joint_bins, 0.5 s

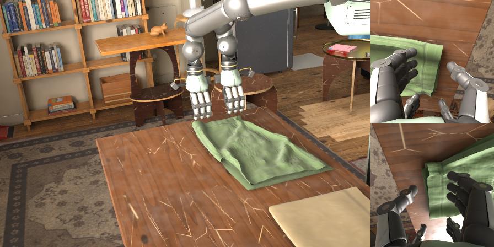R joints 75 29 -104 100 -67 -13 44, 438 -91 848, -3 8 -100, -41 91 8, 55, tips 0 -37 145, 23 36 147, 0 36 147, -23 36 147. L joints 80 -14 -118 43 -70 11 -94, 557 -35 851, -2 8 -100, 42 -91 -8, 56, tips 0 37 145, 23 -36 147, 0 -36 146, -23 -36 147. Torso joints 820. Base. Camera 344 1508 1509, 16 -90 -41, -99 -14 -8

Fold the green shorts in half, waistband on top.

127 128 128 127 129 128 127 113 128 128 128 128 128 128 128 128 128 128 128 128 126 126 126 123 129 130 126 113 128 128 128 128 128 128 128 128 128 128 128 128 128 128 128 128
